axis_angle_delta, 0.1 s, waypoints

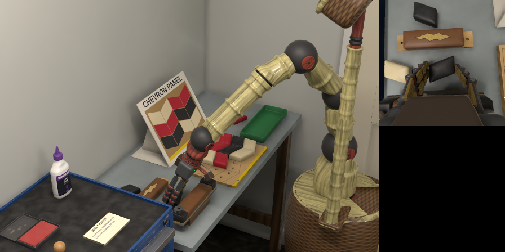R 473 428 33, 38 3 -92, 6 -100 -1, 73. Camera -486 1854 1268, 47 -74 -49, -85 -53 0

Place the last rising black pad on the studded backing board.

position: 0.0 -0.1 3.9; rotation: -0.22 0.01 0.98 0.7; gripper: 6.2
